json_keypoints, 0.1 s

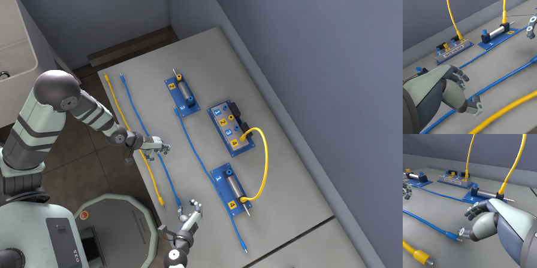R 459 -35 53, -2 69 -72, 100 2 0, 29, tips 12 19 104, 20 60 105, 5 60 105, -8 33 55. L 439 172 37, 1 -44 -90, -100 -1 -1, 25, tips 13 -13 90, 13 -65 91, 5 -37 62, -8 -34 56. Base. Camera 447 -77 1009, 17 26 -95, 91 -42 5
{"right": {"points": [460.8, -118.3, 139.6, 434.6, -35.8, 53.1, 483.4, -34.5, 53.2], "thumb": [12.3, 18.8, 104.5], "index": [20.1, 60.2, 105.2], "middle": [5.3, 60.1, 104.9], "ring": [-8.1, 33.4, 55.0]}, "left": {"points": [437.5, 225.2, 145.2, 416.6, 172.1, 37.3, 461.3, 172.6, 37.6], "thumb": [13.3, -13.3, 90.4], "index": [13.3, -64.7, 91.2], "middle": [5.2, -36.6, 62.5], "ring": [-8.3, -33.7, 55.6]}, "base": [0.0, 0.0, 0.000]}

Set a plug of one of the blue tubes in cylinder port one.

{"right": {"points": [462.1, -119.4, 139.0, 435.5, -36.7, 52.5, 484.7, -35.5, 52.6], "thumb": [12.4, 18.5, 104.5], "index": [20.0, 60.6, 105.1], "middle": [5.3, 60.2, 104.9], "ring": [-8.1, 33.4, 55.1]}, "left": {"points": [441.0, 194.2, 114.4, 422.4, 141.2, 6.5, 461.7, 141.4, 6.9], "thumb": [13.3, -17.3, 90.4], "index": [13.3, -59.7, 91.2], "middle": [5.2, -36.6, 63.3], "ring": [-8.5, -33.7, 56.2]}, "base": [0.0, 0.2, 0.000]}
